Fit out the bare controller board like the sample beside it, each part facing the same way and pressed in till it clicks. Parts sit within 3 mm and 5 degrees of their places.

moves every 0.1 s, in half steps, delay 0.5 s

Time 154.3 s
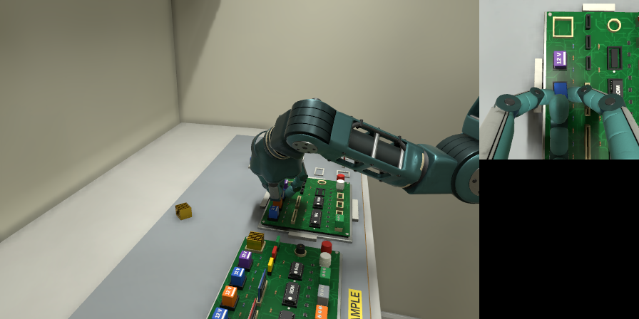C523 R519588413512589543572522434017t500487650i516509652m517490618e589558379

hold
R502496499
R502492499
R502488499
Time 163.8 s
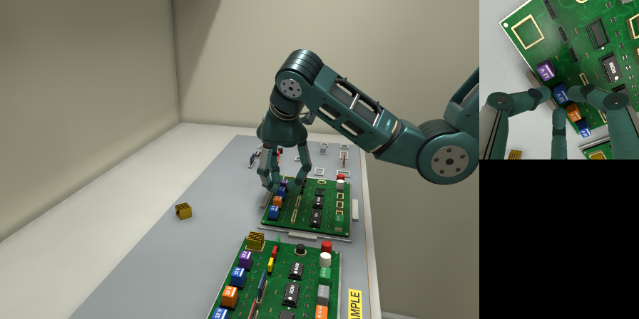C523 R520584418500600500526500403020t500481651i516509650m485509650e583555389

Rt500499502i504502502
Rt500504500i502501501
Rt500505500
Rt500506500
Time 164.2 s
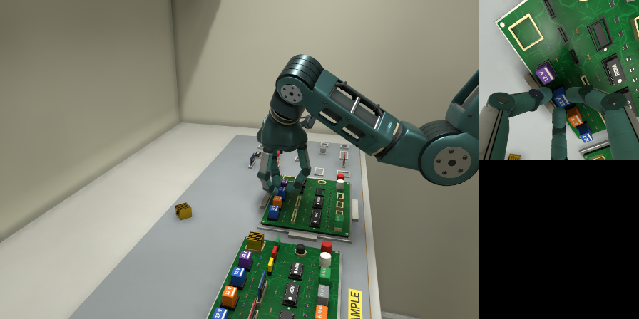C523 R520586418500600500526500403021t500481651i516509651m484509651e583555389

Rt500505500
Rt500501499i499499499m501499499
Rt500504497i493496497m507496497
Rt500509495i486492494m513492494
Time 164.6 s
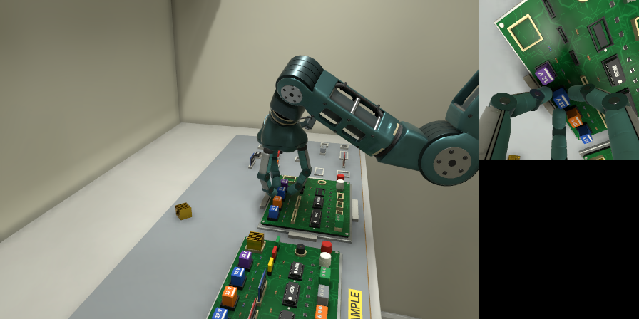C523 R520586418500600500526500403024t500483652i519511652m481511652e583555389

Rt500515492i481489489m519489489
Ri483490490
Rt500512494i486492492m515491492
Rt500513493i484490491m516491491
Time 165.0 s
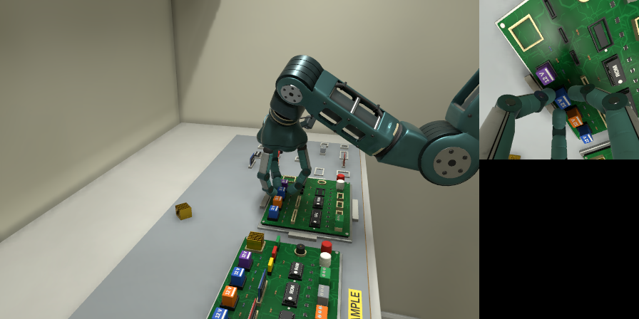C523 R520586418500600500526500403020t500486652i518510652m483510652e583555389

hold
hold
R499500498t500517491i479488487m521488487
R499502498t500518490i478487486m522487486
R499508498
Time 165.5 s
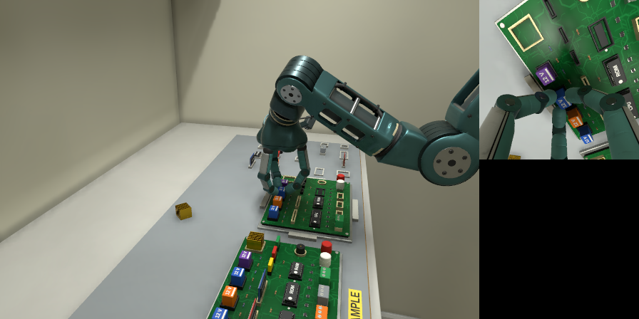C523 R520586418500600500525500403015t500487651i515509651m485509651e583555389

R501514497i478487485
R502520496
R504528495
R504532495
R506536494
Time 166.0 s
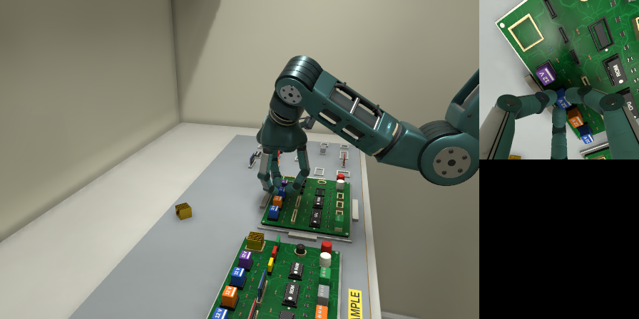C523 R520586418500600500525500403014t500488651i515509651m486508650e583555389

R506536494
R506534494
R504524495
R504514495
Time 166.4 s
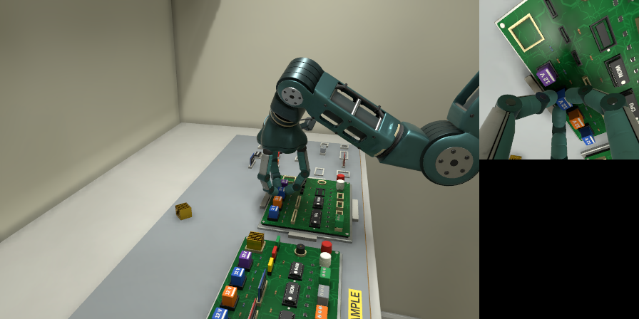C523 R520587418499600501525501403013t500489651i515509649m487508650e584555389

R502504496
R501496497
R501496497
hold
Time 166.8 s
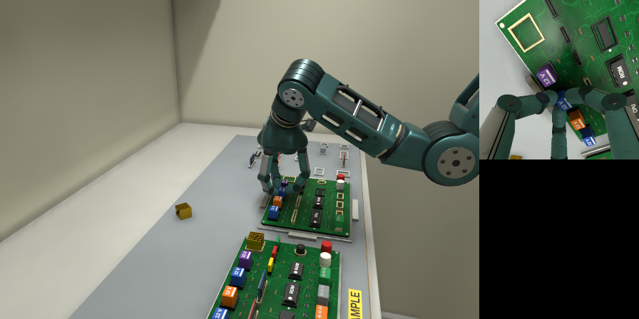C523 R520587418498600501525501403013t500489650i515509649m487508650e584555389

hold
hold
R502504499
R502510499t500518489i475486484m523487484
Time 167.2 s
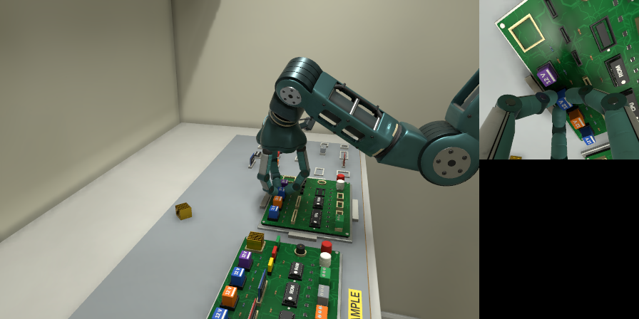C523 R520586418500600500525500403013t500489651i515509650m487508650e583555389

R503516498
R502520496
R504522495
R504524495
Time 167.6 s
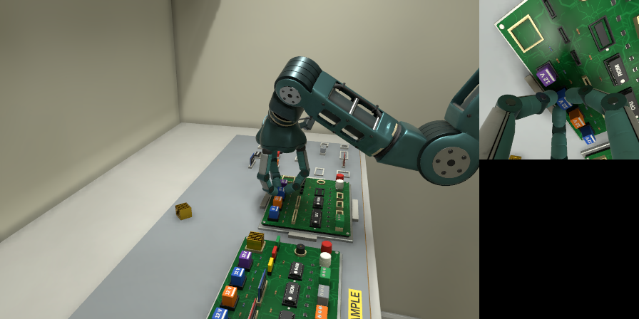C523 R520586418500600500525500403013t500489651i515509650m487508650e583555389

hold
hold
hold
R504528495t500520487i473484482m524486482
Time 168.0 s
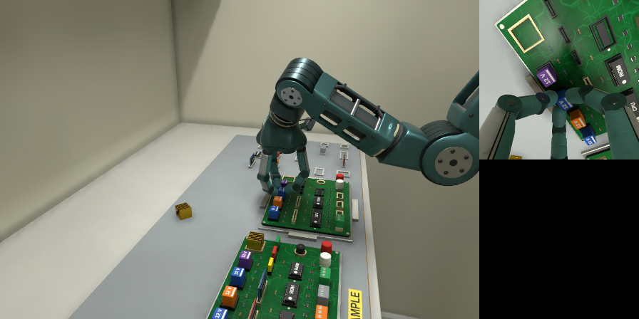C523 R519587418499600501525501403012t500489650i515509649m487507650e583555389

R504532495m525486482
R506534494i472484482
R506538494
R506540494
R508540493
hold
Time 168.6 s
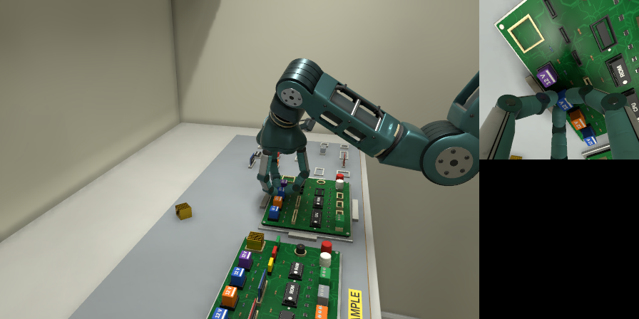C523 R519587418499600501525501403012t500490650i515509649m488507649e583555389

hold
hold
R508540493499500494500
R508542493499504494500
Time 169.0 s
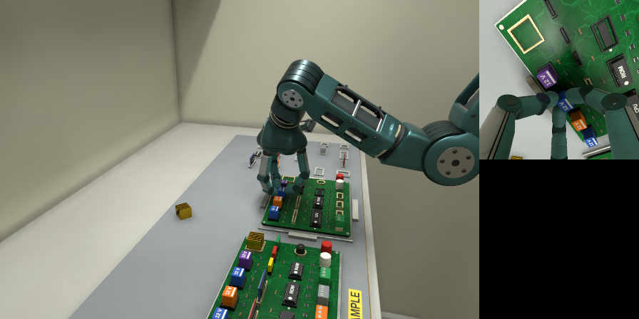C523 R519587418498600501524501403011t500490649i515509648m488507649e584555389

R508542493499508494500
R508542493499508494500
R507540491499508494500
R507540491498506497500
R507540491498504497500
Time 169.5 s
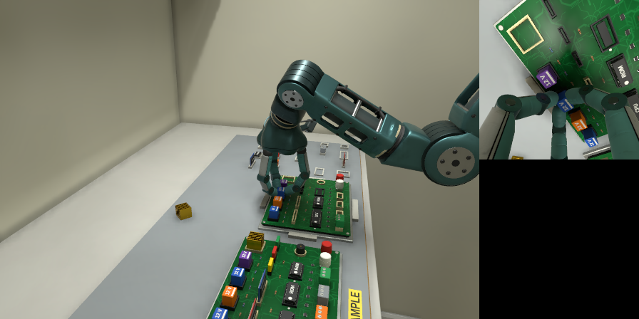C523 R520587418498600501523501403011t500490649i515509648m488507649e583555389

hold
hold
R503530493
R502520496
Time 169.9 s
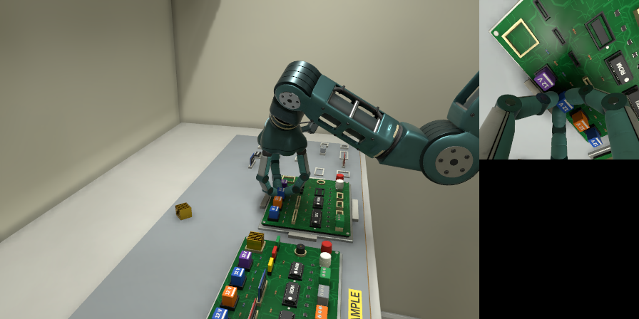C523 R520588419498600501516501401010t500491649i515509648m488507649e583555389

R501510497499498494500
R500502500
R500500500
hold
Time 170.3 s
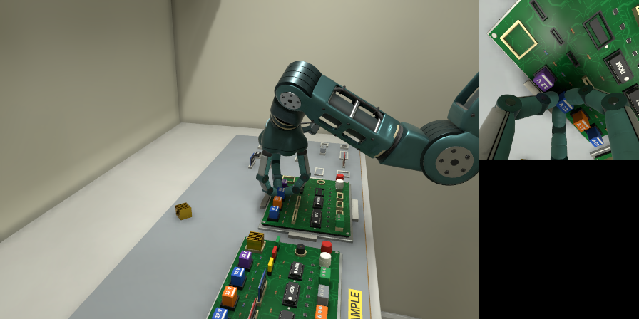C523 R520588419498600501515501401010t500491649i515508648m488507649e583555389

hold
Rt500510495i485491493m513492492
Rt500500499i499500500m501500500
R501502497t500499500i501500500m499500500
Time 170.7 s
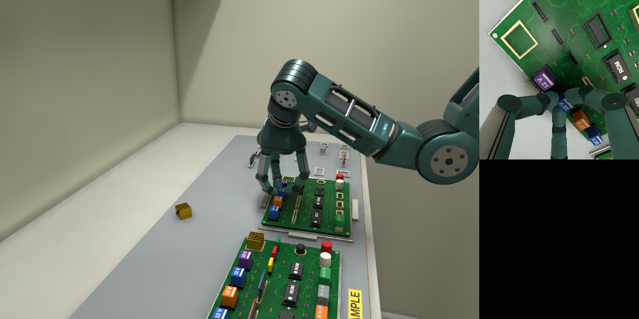C523 R520587419500600500515500401011t500491649i515509649m488507649e582555389

R501504497
R502502496
R502500496
R502488496
R502466496t500502499i498499500
R509454518m502499499
R518460557500498500500t500501499
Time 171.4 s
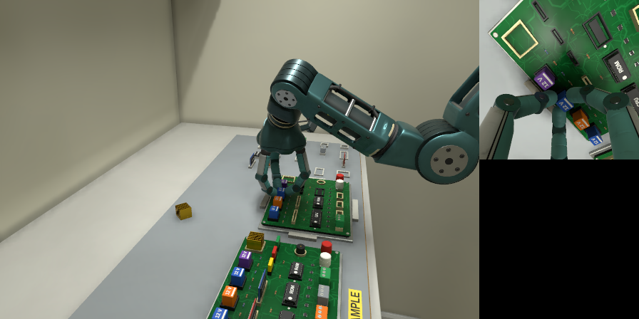C523 R520587419500600500515500401015t500488650i517510649m486508650e582555389

R526476591499498498500t500494501i501501501m499501501
R530486608499498498500t500492503i502501502m497502502
R532490612501498497500t500492503m496502503
R531494610501498497500t500495502i501501502m497502502
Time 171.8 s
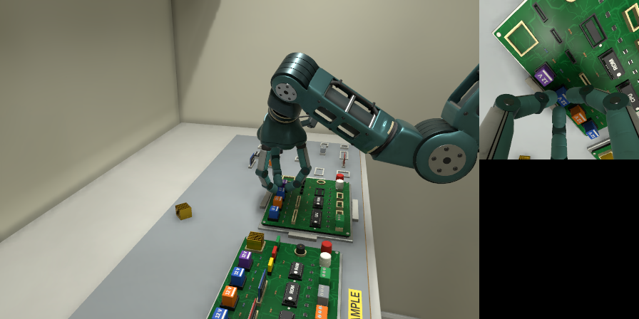C523 R520582419500600500516500401013t500490649i516509649m487508650e581554389

R531496607501496497500
R532496609
R533498611499498498500m499501500
R531500610499498498500
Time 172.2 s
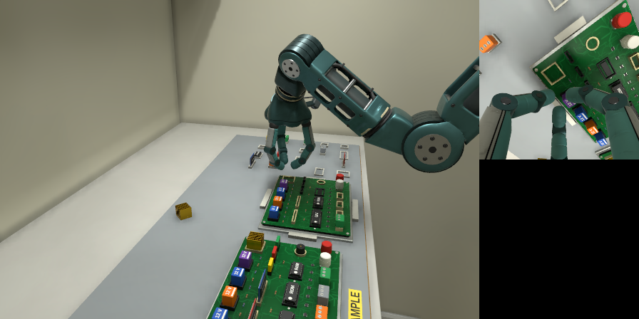C523 R526578439501600499517499401020t500483651i517510651m485509651e581552399

R531500610501498497500
R530500608502496499500
R532502609502496499500
R532502609
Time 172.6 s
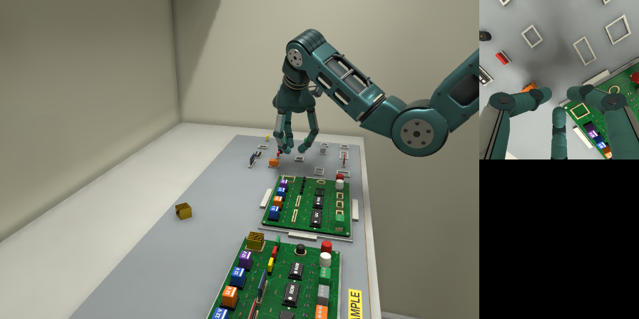C523 R533577462503600499519498402023t500480652i518510652m483510652e582549410

R530504605501498497500
R529506599
R523510582
R516512558500498500500
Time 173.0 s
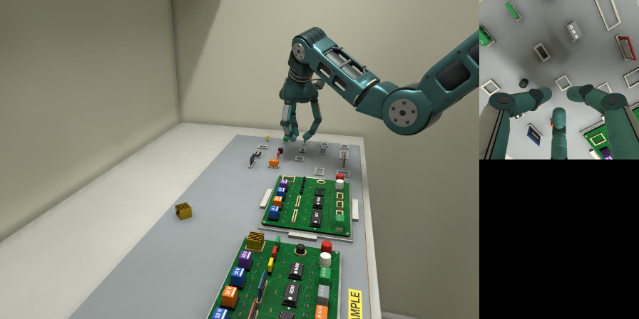C523 R539577484505600498521497402024t500480652i518510652m482510652e582543423

R508510533
hold
hold
hold
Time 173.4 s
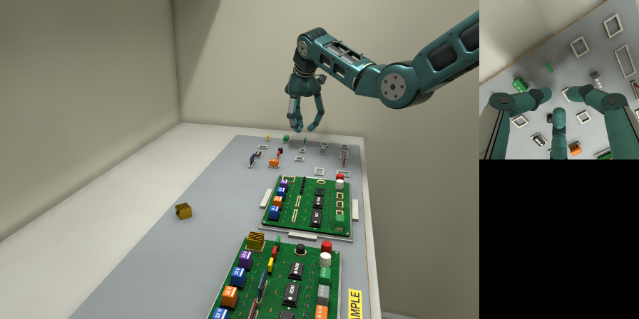C523 R546579504506600498522497403024t500480652i518510652m482510652e583533435

hold
R502516499502498499500t500501500i499499500m501499500
R502532499t500503499i496498498m504498498
R502540499500498500500t500501500i499499500m501499500
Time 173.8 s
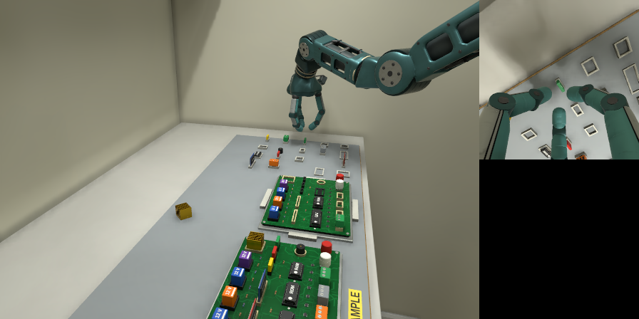C523 R547580509506600498523496403024t500480652i518510652m482510652e583530438

R500536500t500503499i496498498m504498498
R500530500t500499501i501501501m499501501
R500520500
R500510500
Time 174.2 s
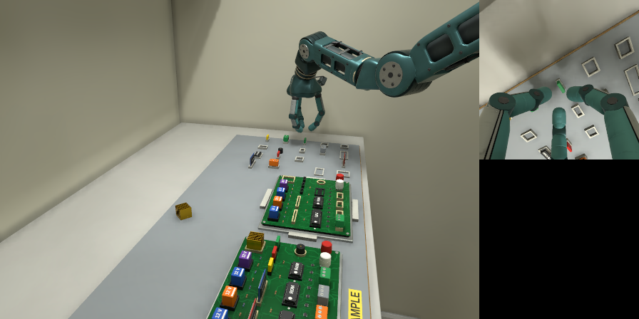C523 R547583508507600498524497403022t500481652i516510652m483510652e584531437

hold
hold
hold
Rt500505500i496498500m504498500
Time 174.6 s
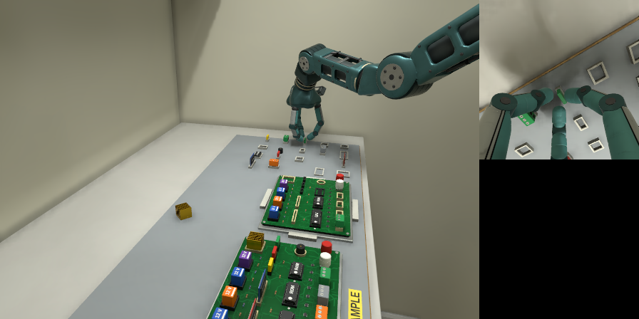C523 R547589508507600498524497403020t500482652i515509652m484509652e584532437

hold
Rt500505500
Rt500505500i496498500m504498500
Rt500505500i496498500m504498500
Rt500505500i496498500m504498500
Rt500501500i500500499m504497500
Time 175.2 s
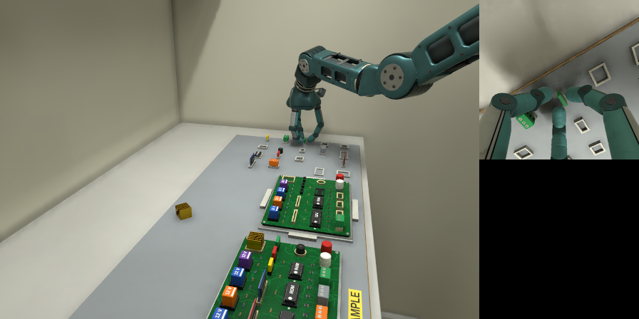C523 R547590508506600498524497403018t500483653i515509652m485509652e584532437

Rt500503498i496498498m503498498
Rt500507496i491495495m507496496
Rt500510494i486492492m510494493
Ri486492492
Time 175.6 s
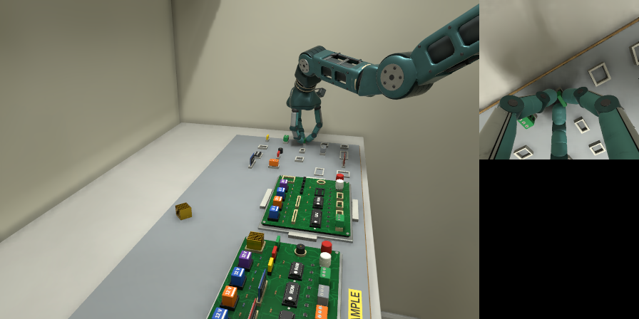C523 R547590508506600498524497403009t500488653i512507653m488507653e584532437

Rt500508496i485491492
Rt500506497i486492492m507496496
Rm508495495
hold
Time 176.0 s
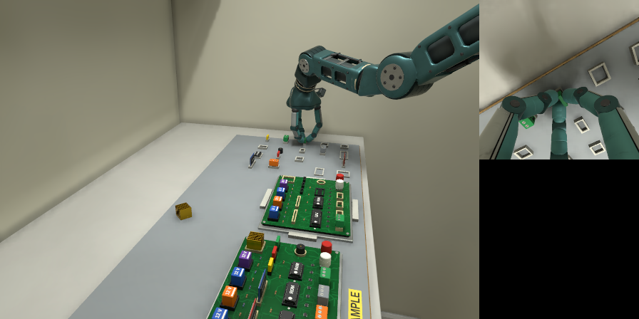C523 R547590508506600498524497403004t500491652i511507652m492505652e584532437

R500490500
R500474500
R497454488
R495442468
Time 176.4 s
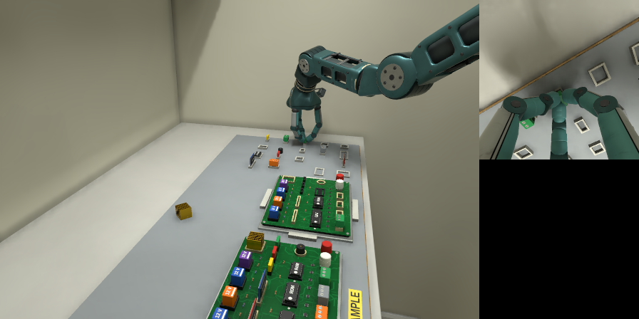C523 R547590508506600498524497403002t500493651i511507653m493504650e584532437

R491446438t500505498m509496495
R487462412i485492491m510496494
R483478394i485492491m510496494
R482488387i485493491m510496494
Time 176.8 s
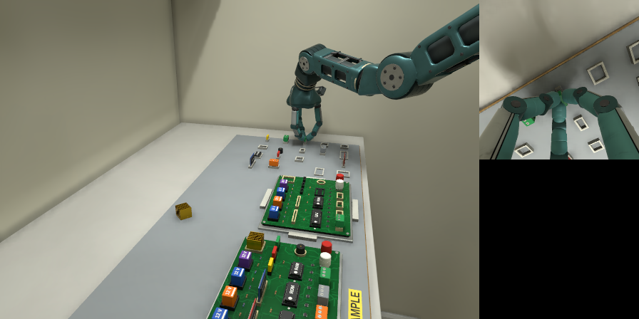C523 R547586508506600498524497403002t500493651i511507653m493504650e584532437

R481494386499498498500i485493491m510496494
R482496387i485493491m510497494
R482500387i485493491m510497494
R484502386i485493491m510497494
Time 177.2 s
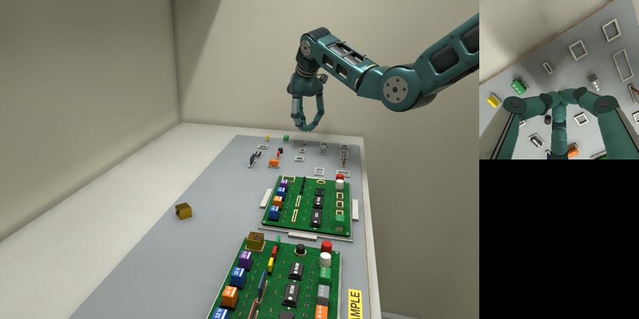C523 R545577495506600499524498403002t500493651i511507653m494504650e584541427

R483506385i485493491m510497494
R482508387t501505498i485493491m511497494
R482516396t501505498i485493491m511497494
R486528413t501504498i485493491m511497494
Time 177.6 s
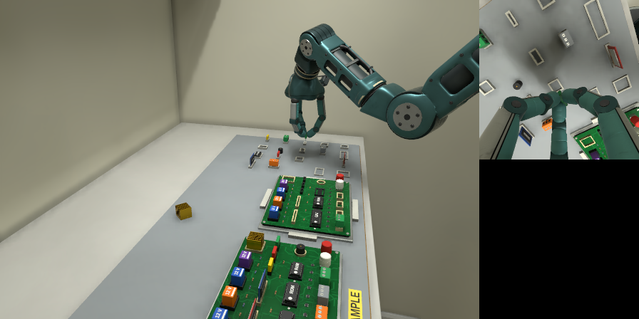C523 R541575472506600500525498403002t500493651i511507653m494504650e584549414

R490536441t501504498i484493491m511498494
R496538474t501504498i484493491m511498494
R499528494t501504498i484493491m511498494
R500514500t501504498i484493491m511498494
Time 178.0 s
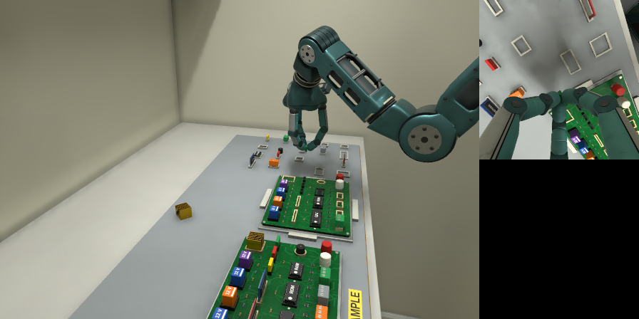C523 R537576449506600499525498403002t500493651i511507653m494504650e586554402

Rt501504498i484493491m511498494
Rt501504498i484493491m511498494
R500500500t501504498i484493491m511498494
R500502500500498500500t501503498i484493491m511498494
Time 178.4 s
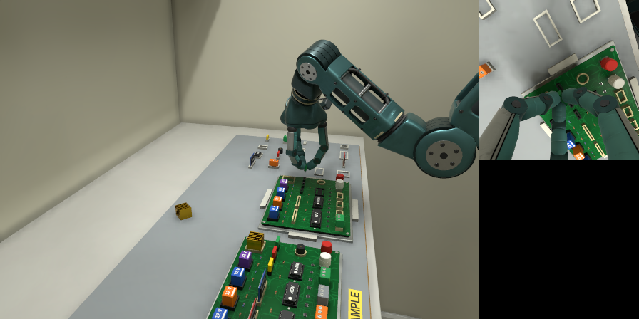C523 R536583439507600499525497403002t500493651i511506653m494504650e589556397

R498504501500494500500t501503498i484493491m511498494
R498504501500494500500t501503499i484493491m512498494
R498504501t500508496i487492492m508495495
hold
R500504500
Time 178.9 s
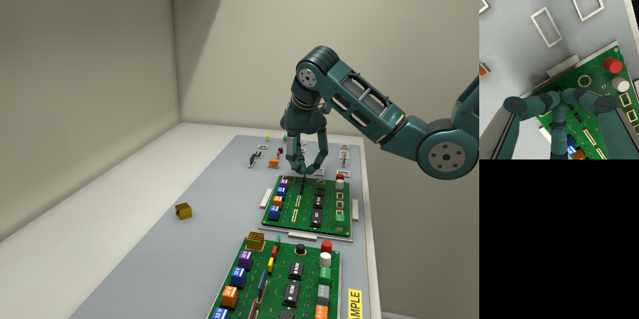C523 R535584439507600499526497403002t500493651i511506653m494504650e589557397

hold
hold
hold
Rt500514491i477487484m517490487
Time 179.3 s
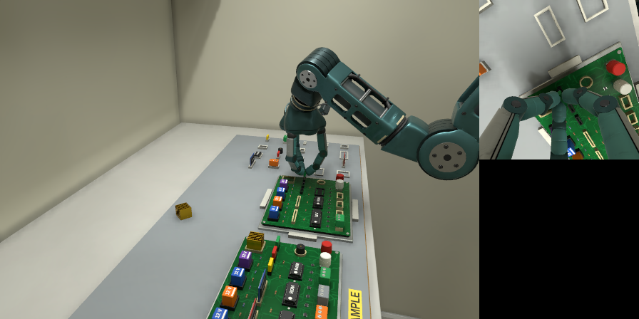C523 R535585439507600499528497404002t500493651i511507653m494504650e589557397

R500504500t500524483i466480470m528484474
Rt500527479i462478464m532481468
R502506499t500527480
R502514499
R503524498m532482469
R503528498
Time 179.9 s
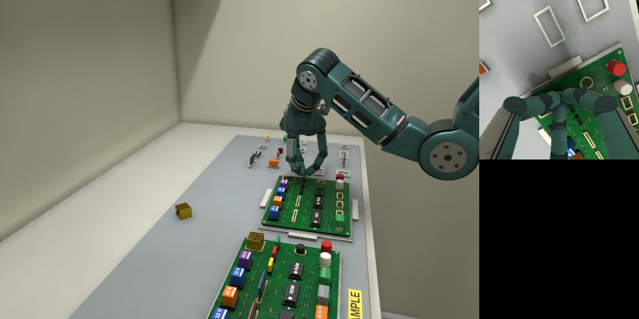C523 R535585439507600499528497404001t500494651i511506652m494504650e589557397

R505532497
R505534497i463479466
R506538494
hold
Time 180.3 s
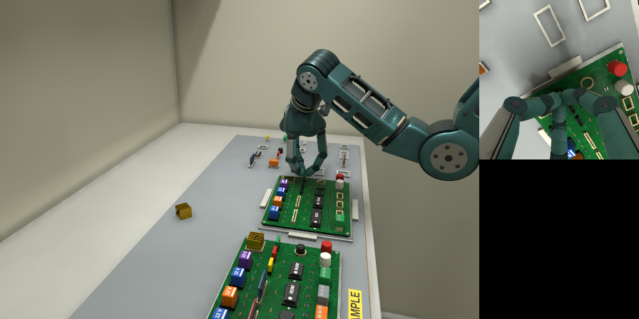C523 R535586439506600499528498404000t500495650i511506652m494503649e590557396

Rm531482470
R505522497
R503514498
R502506499
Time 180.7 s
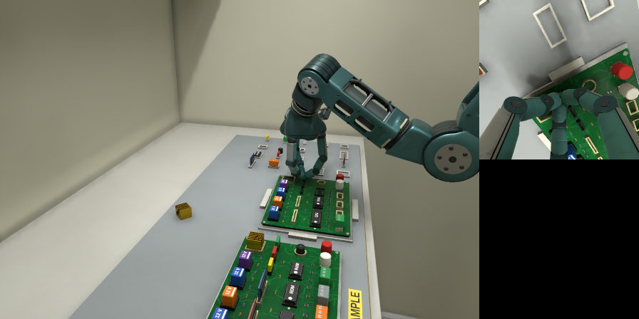C523 R535588439506600500528498404000t500495650i510506651m494503649e591557396

R502500499
R502500499
hold
hold
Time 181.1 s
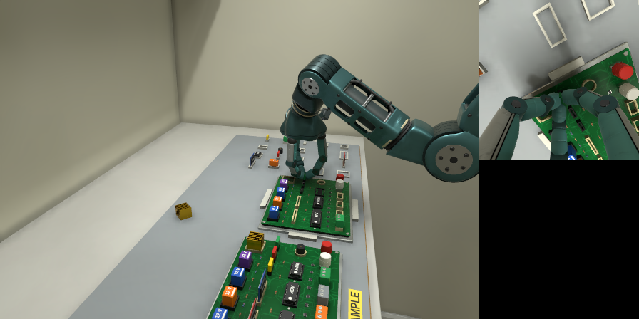C523 R535588439506600500528498404000t500495650i510506651m494503649e590557396

Rt500523483i466480470m529483474
R500500500t500510493i479488486m516491489
Rt500494501i497498498m498501500
Rt500488503i504503501m491505503
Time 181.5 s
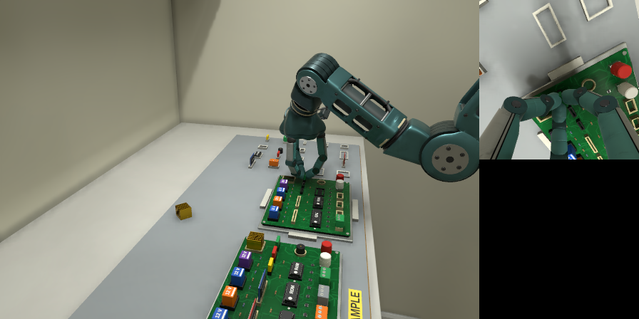C523 R535587439507600499528497404000t500495650i511506651m494503649e590557396

Ri505503501m491505503
Rt500492502m491505503
Rt500497500
Ri501500500m498501501
Rt500501500i499500500
Rm501500500
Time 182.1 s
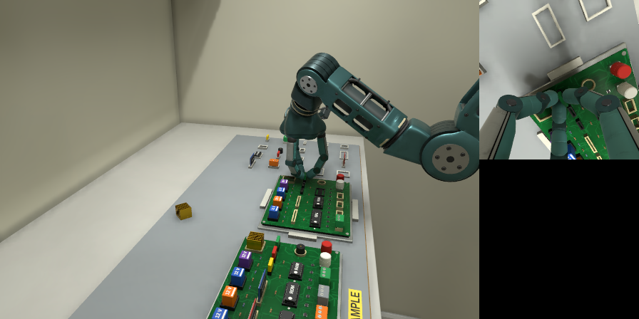C523 R535587439507600499528497404013t500485652i514508652m489507651e590557396

R500490500
R500470500
R494456517
R486456548
R479466578500502500500
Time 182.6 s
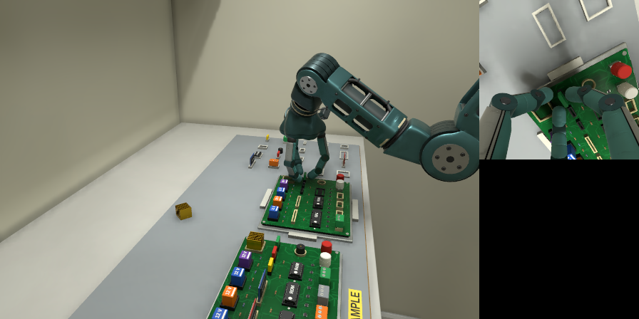C523 R535587439507600499528497404019t500483652i516509653m484509653e590557396

R474480597500504500500
R472490605500506500500
R470496606
R473502600501504502500
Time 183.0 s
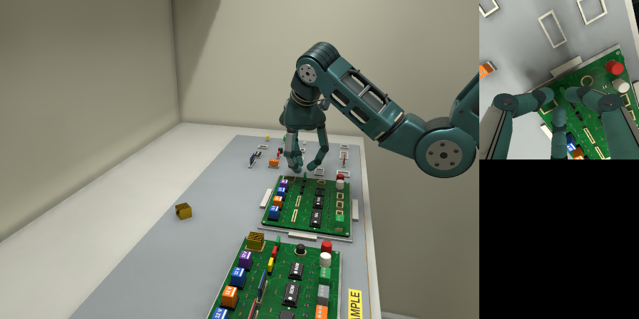C523 R534580443507600499528497404018t500483652i515509653m485509653e586555400

R475506592501504502500
R480512575
R485514553501502502500
R491514528
